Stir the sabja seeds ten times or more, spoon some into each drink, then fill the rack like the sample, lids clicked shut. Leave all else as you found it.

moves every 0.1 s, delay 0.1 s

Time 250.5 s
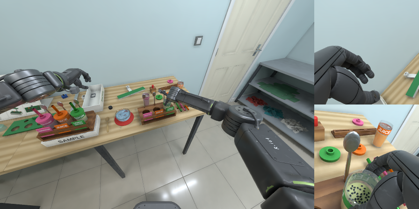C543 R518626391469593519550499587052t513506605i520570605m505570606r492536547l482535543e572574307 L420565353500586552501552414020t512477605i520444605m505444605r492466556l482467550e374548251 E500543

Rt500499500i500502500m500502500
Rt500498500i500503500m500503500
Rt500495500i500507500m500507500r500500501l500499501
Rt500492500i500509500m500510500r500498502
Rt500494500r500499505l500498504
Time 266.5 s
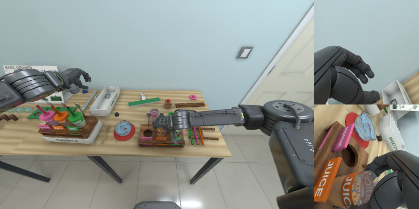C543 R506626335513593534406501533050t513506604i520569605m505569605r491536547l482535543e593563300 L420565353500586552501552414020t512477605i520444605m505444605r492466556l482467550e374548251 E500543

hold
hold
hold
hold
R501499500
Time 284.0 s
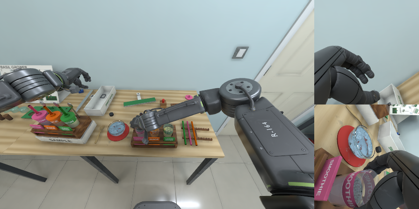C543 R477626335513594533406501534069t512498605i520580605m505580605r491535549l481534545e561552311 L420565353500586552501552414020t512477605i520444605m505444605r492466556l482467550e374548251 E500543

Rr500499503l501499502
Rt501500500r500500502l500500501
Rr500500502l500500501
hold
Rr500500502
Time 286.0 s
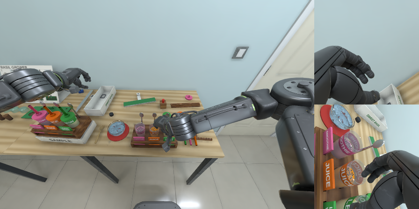C543 R509612323514596523429494570045t513510605i520568606m505567605r491534555l482533550e589546302 L420565353501586552501552414020t512477605i520444605m505444605r492466556l482467550e374548251 E500543

R563495487497524505500t500502500i500498500m501500500r500499500e549503462
R563497497497524505500m500501500e550506457
R562500512497524505500e544506457
R559503525497523505500e537507460
R555505538497521505500e525503469
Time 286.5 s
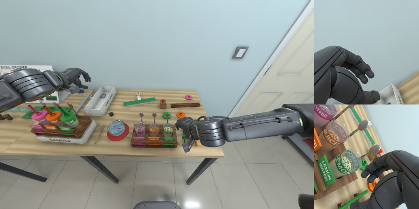C543 R533611321512598514456493589042t513512605i520566605m505567605r491533555l482533550e609548287 L420565353500586552501552414020t512477605i520444605m505444605r492466556l482467550e373548251 E500543

R550506546498519504500r500501500e516504479
R547507551498518504500e510503487
R546507553498517504500e503503495
R546507554498517504500
R546507554499517504500
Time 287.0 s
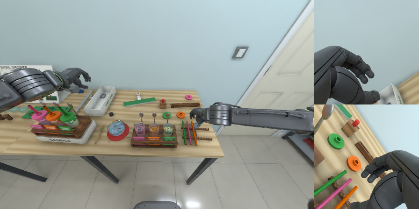C543 R552613340509599507481494598042t513512605i520566605m505567605r491534555l482533550e617549278 L420565353500586552501552414020t512477605i520444605m505444605r492466556l482467550e373548251 E500543

R545507554499517503500
R545507554499517503500
R544507555499517503500
R544508554499517504500e484503521
R544507554499517504500e480503525
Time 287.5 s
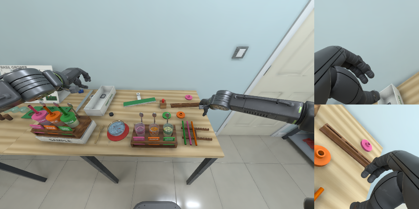C543 R572617364504600502506497600042t513512605i520566605m505567605r491534555l482533550e614551282 L420565353500586552501552414020t512477605i520444605m505444605r492466556l482467550e373548251 E500543

R543507552499516503500e477504527
R538506546499514503500
R530504537500512502500
R518503523
hold
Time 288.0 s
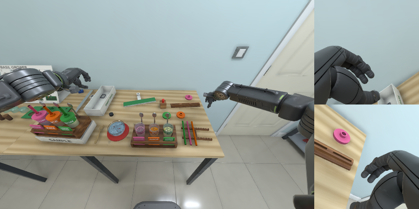C543 R585619380500600500524500597042t513512605i520566605m505567605r491534555l482533550e607552289 L420565353500586552501552414020t512477605i520444605m505444605r492466556l482467550e373548251 E500543

hold
hold
hold
hold
hold
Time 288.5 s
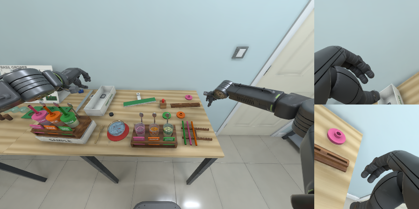C543 R586620382500600500526500597042t513512605i520566605m505567605r491534555l482533550e605553291 L420565353500586552501552414020t512477605i520444605m505444605r492466556l482467550e373548251 E500543

hold
R499499499
hold
hold
hold
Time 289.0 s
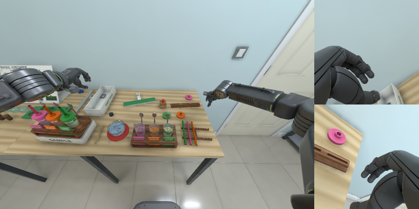C543 R586620382500600501526499597042t513512605i520566605m505567605r491534555l482533550e605553291 L420565353500586552501552414020t512477605i520444605m505444605r492466556l482467550e373548251 E500543

hold
B504501500
B512503500
B523505500
B533508500
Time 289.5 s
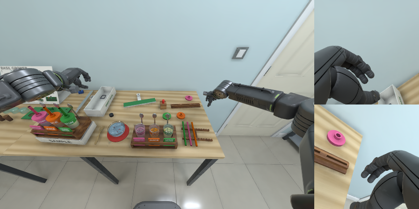C543 R586619383500600501526499597042t513512605i520566605m505567605r491534555l482533550e604554293 L420564354500585552501552415020t512477605i520444605m505444605r492466556l482467550e373548253 E500543

B542510500
B548511500
B552512500
B553512500
B552512500
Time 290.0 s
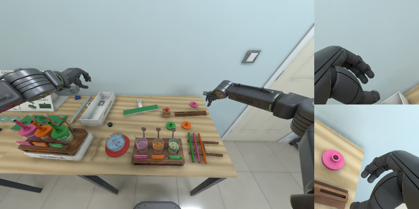C543 R586620382500600500526500597042t513512605i520566605m505567605r491534555l482533550e606553288 L420565353500586552501552414020t512477605i520444605m505444605r492466556l482467550e374548248 E500543

B548511500
B542510500
B533508500
B523505500
B512503500
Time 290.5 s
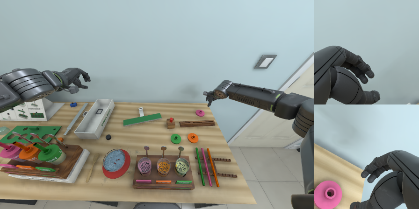C544 R586620381500600500526500597042t513512605i520566605m505567605r491534555l482533550e606553288 L420565352500586551501551414020t512477605i520444605m505444605r492466556l482467550e374548248 E500543

hold
hold
hold
R500501500
hold
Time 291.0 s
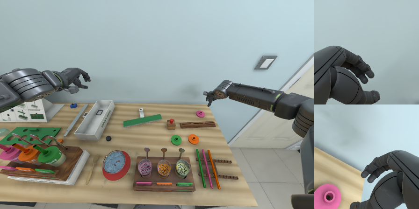C543 R586619382500600501526499597042t513512605i520566605m505567605r491534555l482533550e605553292 L420565353500586552501552414020t512477605i520444605m505444605r492466556l482467550e373548251 E500543

hold
hold
hold
R500508498
R500518498
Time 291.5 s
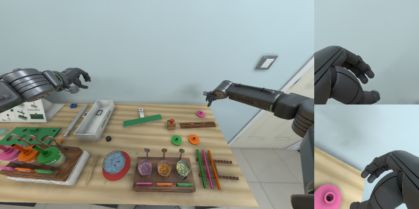C543 R586620382500600501526499597042t513512605i520566605m505567605r491534555l482533550e605553291 L420565353500586552501552414020t512477605i520444605m505444605r492466556l482467550e373548251 E500543

R500525499
R500524499
R501517498
hold
hold
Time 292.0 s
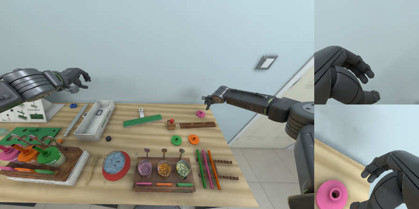C543 R586628382500600500526500597042t513512605i520566605m505567605r491534555l482533550e604557292 L420565353500586552501552414020t512477605i520444605m505444605r492466556l482467550e373548251 E500543

hold
hold
R495511501
R490523502499499500500
R488531503
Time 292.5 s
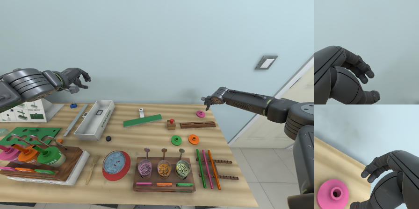C543 R586630382500600500526500597042t513512605i520566605m505567605r491534555l482533550e604558292 L420565353500586552501552414020t512477605i520444605m505444605r492466556l482467550e373548251 E500543

R490531502
R493527501
R496524500e489513506
R498521499e490509505
R500520498
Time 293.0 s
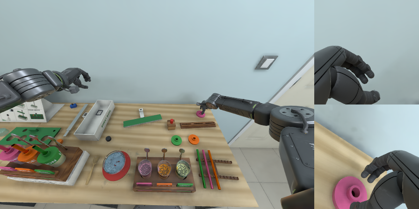C543 R582642383500600499525501597042t513512605i520566605m505567605r491534555l482533550e599564296 L420565353500586552501552414020t512477605i520444605m505444605r492466556l482467550e373548251 E500543

R500513499
hold
R500502499
Rt500503500i500497500m500497500
Rt500505500i500495500m500495500
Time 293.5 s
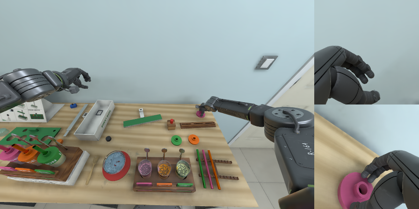C543 R582646383500600500525500597042t513512605i520566605m505567605r491534555l482533550e597567297 L420565353500586552501552414020t512477605i520444605m505444605r492466556l482467550e373548251 E500543

Ri500494500
Rt500505500i500494500m500495500
Rt500505500i500494500m500495500
Rt500505500i500494500m500495500
Rt500506499i499494499m500495500
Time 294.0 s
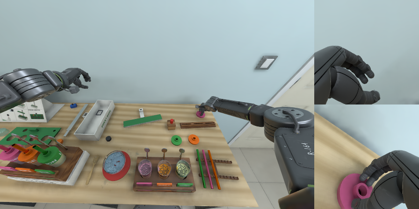C543 R582646383500600500525500597028t513518605i520558606m505559605r491534555l482533550e597567297 L420565353500586552501552414020t512477605i520444605m505444605r492466556l482467550e373548251 E500543

Rt500506499i499493499m500495500
Rt500506500m500495500
Ri500501500m500495500
Rt500502500i500499500m500499500
Rt501508498i500496499m500497498r500500499l500500499
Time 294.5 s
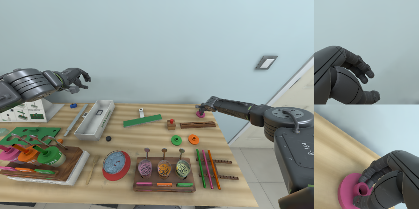C543 R582646383500600499525500597019t513522605i520554605m505553606r491534555l482533550e597567297 L420565353500586552501552414020t512477605i520444605m505444605r492466556l482467550e374548251 E500543

Rt501513496i499493498m500494497r500500497l501500498
Rt501515495i499493498m500493497
Rt501515495i499492498m500492497r500500498l501501498
Rr500500498l501500498
Rr500500498l500500498
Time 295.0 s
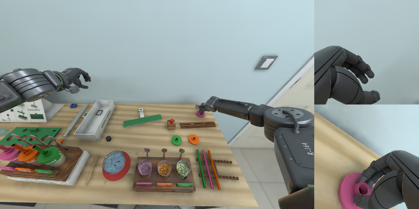C543 R582646383500600500525500597016t513524604i520553605m505553605r491534552l482533547e597567297 L420565353500586552501552414020t512477605i520444605m505444605r492466556l482467550e373548251 E500543

Rr500500498l500500498
hold
Rr500500498l500500498
hold
R500494498
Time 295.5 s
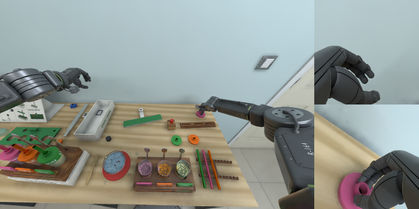C543 R582646383500600500525500597016t513524604i521552605m505553605r492534550l482533545e597567297 L420565353500586552501552414020t512477605i520444605m505444605r492466556l482467550e373548251 E500543

R500483498500501500500r500501498l500501499
R502468498501504500500
R505455497502509499500
R507444495503515499500
R509435493503520498500e511468493 Le500499501
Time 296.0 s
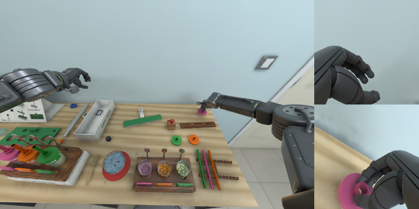C543 R583636383501600501530499595016t513524604i521552605m505553605r492535548l482534543e600563295 L420565353500586552501552414020t512477605i520444605m505444605r492466556l482467550e373548251 E500543

R510430493504523498500e508465494
R511427492504524497500
R511426492504525497500
R511426492504525497500
R510430493503524497500e494468499
